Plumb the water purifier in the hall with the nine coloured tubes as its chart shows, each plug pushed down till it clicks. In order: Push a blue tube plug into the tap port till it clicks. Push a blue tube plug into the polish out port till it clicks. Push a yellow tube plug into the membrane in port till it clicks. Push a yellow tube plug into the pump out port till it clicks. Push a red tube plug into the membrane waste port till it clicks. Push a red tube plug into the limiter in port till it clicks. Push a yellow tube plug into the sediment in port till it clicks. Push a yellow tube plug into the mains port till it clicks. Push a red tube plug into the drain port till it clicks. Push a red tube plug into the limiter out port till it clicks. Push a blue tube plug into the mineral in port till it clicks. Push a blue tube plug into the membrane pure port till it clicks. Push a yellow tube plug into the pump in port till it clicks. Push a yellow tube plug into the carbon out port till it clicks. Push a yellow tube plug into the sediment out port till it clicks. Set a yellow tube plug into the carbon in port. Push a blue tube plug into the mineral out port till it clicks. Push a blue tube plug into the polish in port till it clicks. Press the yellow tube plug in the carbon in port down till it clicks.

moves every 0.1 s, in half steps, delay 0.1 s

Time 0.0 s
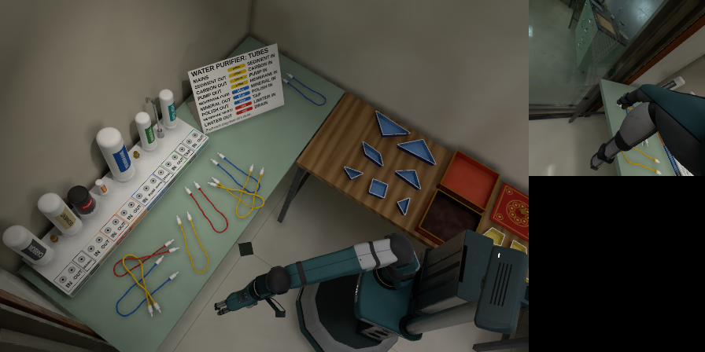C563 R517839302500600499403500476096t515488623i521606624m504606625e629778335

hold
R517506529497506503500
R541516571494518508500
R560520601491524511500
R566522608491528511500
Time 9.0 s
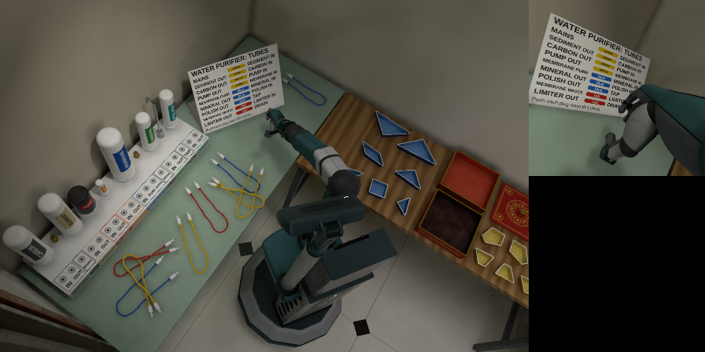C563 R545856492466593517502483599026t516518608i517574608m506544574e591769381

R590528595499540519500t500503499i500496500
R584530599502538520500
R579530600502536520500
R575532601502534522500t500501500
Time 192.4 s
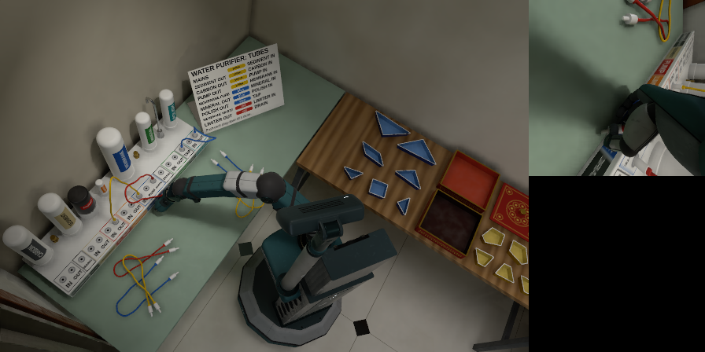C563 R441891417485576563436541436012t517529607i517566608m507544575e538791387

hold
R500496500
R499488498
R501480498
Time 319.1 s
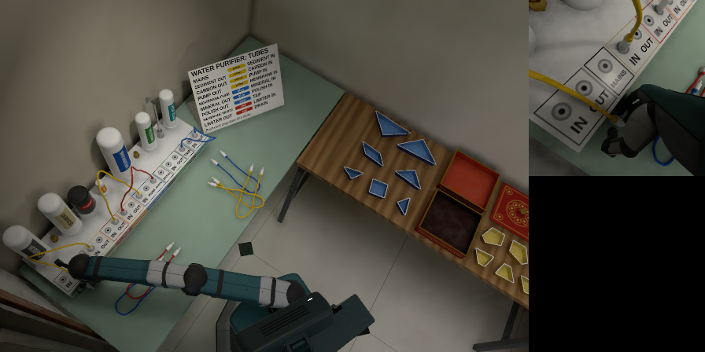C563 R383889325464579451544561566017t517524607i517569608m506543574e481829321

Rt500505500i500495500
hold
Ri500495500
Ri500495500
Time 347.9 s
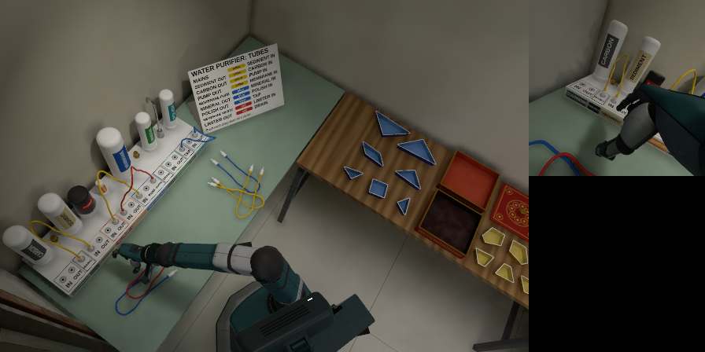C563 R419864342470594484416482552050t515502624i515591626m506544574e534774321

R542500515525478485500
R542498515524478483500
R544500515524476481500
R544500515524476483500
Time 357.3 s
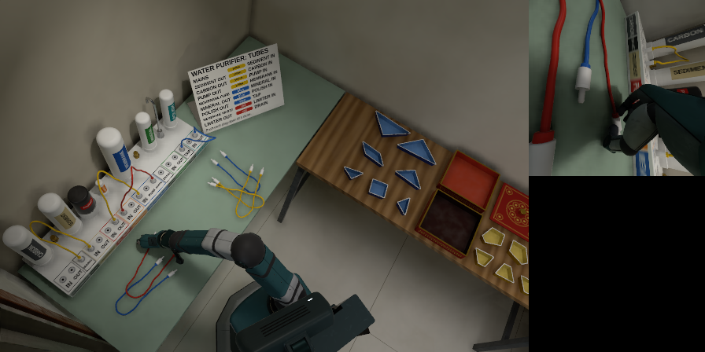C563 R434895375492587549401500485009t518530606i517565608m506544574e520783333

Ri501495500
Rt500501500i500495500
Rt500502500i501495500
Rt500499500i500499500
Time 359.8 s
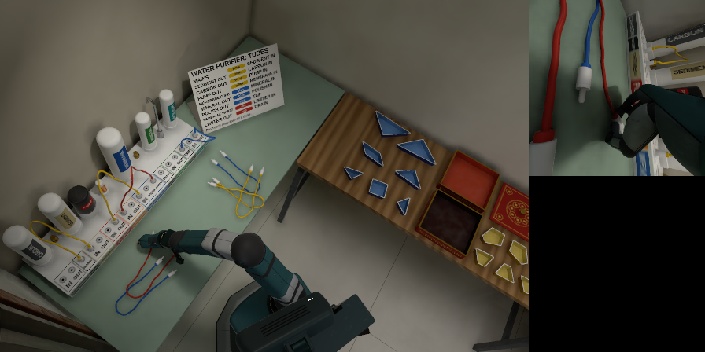C563 R434895375493587548401500485002t518534606i518558607m506545563e520783333

Rm500498505
Rm500498505
hold
Rm500498504
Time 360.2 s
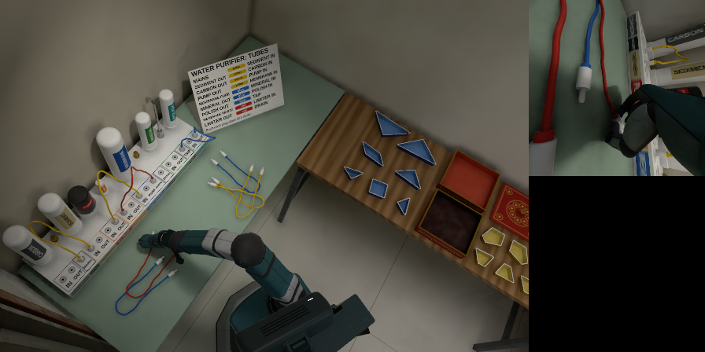C563 R434895375493587548401500485001t518534606i518558607m506542569e520783333

Rm500498504
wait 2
Rm500498504
hold
Rm500498504
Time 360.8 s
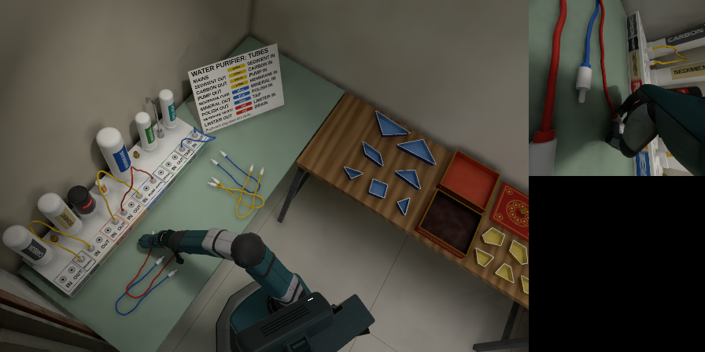C563 R434895375493587548401500485000t518534606i518558607m506538575e520783333

Rm500498504
Rm500498504
Rm500498504
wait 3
R501496502
R501488502501500502500
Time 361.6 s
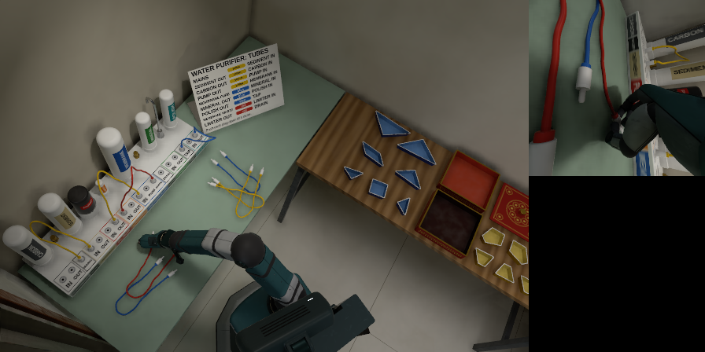C563 R434895375493587548401500485000t518534606i518558607m506534582e520783333

R502476499506500513500
R504468499511500524500
R506460498515500531500
R506454498516500535500
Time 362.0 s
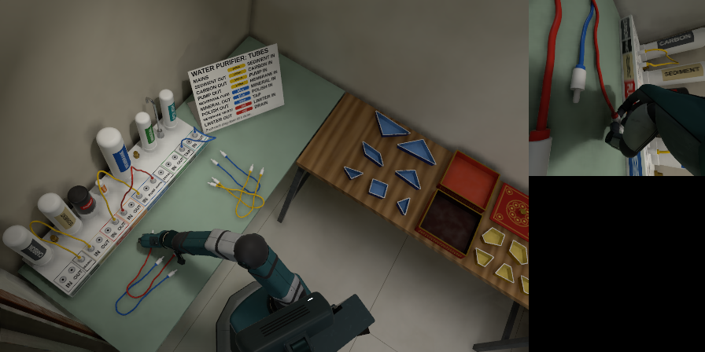C563 R434891375485584552401492485000t518534606i518558607m506534582e523781331

R506444498521496538500
R506438498528494540500
R504432499533494543500
R504426499538496545500
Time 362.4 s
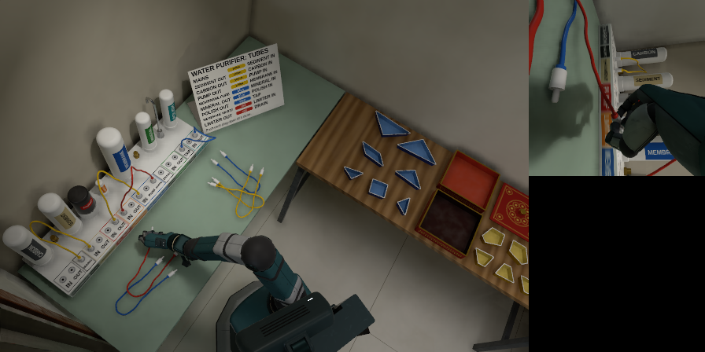C563 R434876375460564565409466478000t518534606i518558607m506534582e528778329

R504422499540496545500
R503420497542498544500
R502416499544500544500
R500412500545504541500
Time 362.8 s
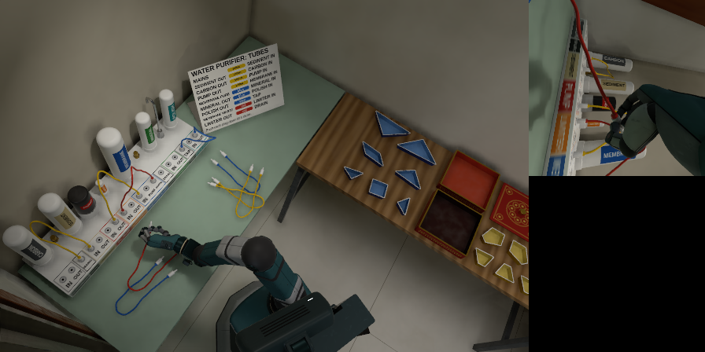C563 R434860375445533577421449466000t518534606i518558607m506534582e527778329

R500402500545506535500
R498392501546510530500
R496380501546512529500
R496370501541514526500
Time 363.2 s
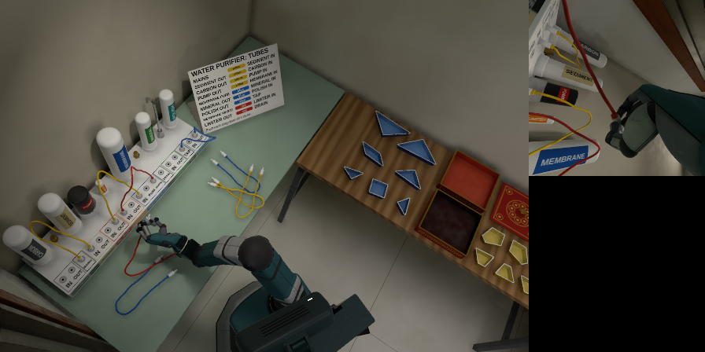C563 R434838375445492583434444450000t518534605i519558607m506534582e526779329

R500360500527510521500
R502362499516504518500
R502412499508502512500
R500470500
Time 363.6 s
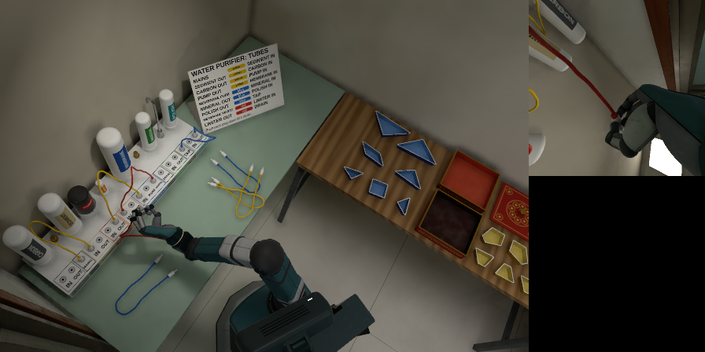C563 R434808376454466582439445443000t518534605i519558607m506534582e535774325

hold
hold
hold
R505440503500500506500
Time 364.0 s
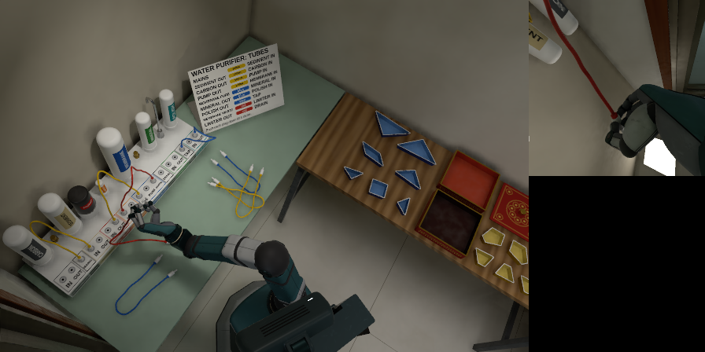C563 R435804376455464582440445443000t518534605i519558607m506534582e536774325

R514378506501500510500
R532352516501502510500
R542366530500506508500
R563396553502514506500
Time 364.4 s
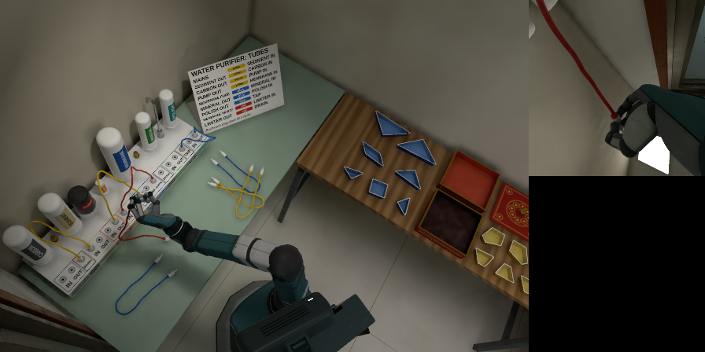C563 R438784377458461582442442443000t518535605i519558607m506534582e547770320

R589428570501522504500
R608464571501526502500
R614494569498526501500
R594526588495524504500
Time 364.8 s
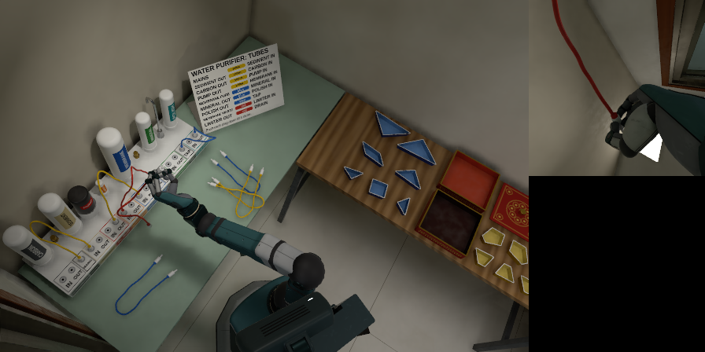C563 R455768390470459586437440450000t518535605i519558607m506534582e561769315

R571554609491520507500
R558590602482508511500
R558610573476494519500
R542604546472482525500
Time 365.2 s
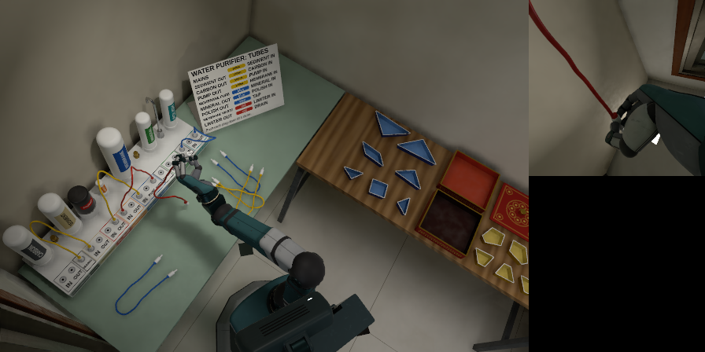C563 R471778408482465592434435462000t518535605i519558607m506534582e559769317

R514588535468474526500
R490570532464468527500
R475558530462464528500
R467550528462464528500
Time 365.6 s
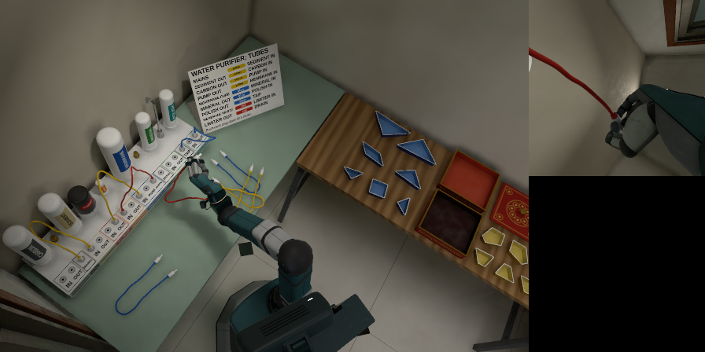C563 R474797416471482594455416470000t518535605i519558607m506534582e551770326

R464548527460464528500
R467548524458466527500
R474548520457468525500
R482546516455470523500
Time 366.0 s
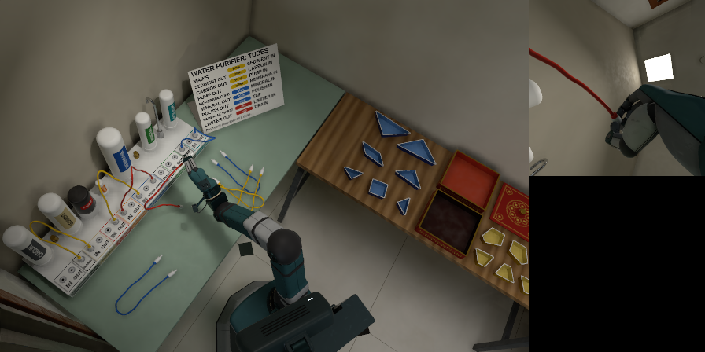C563 R466809421448500586479403488000t518535605i519558607m506534582e544773334

R485546515452472522500
R489544512450476521500
R489544512449478519500
R491544513447482517500
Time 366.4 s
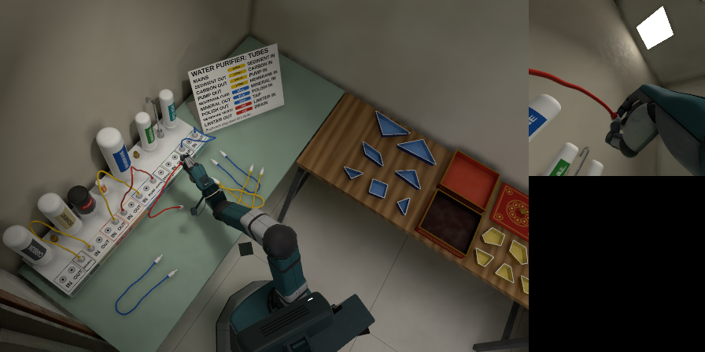C563 R462821424429519568497403524000t518535605i519558607m506534582e542775338

R491546513444484516500
R491548513444488514500
R489550513443490512500
R489554513443494510500
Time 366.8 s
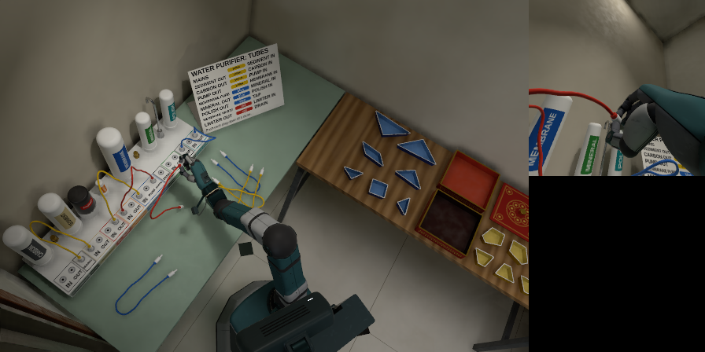C563 R459830426420532551503417556000t518535605i519558607m506534582e542775338

R489558512440496509500
R491560511438500503500
R491562511437504499500
R491564513439506497500
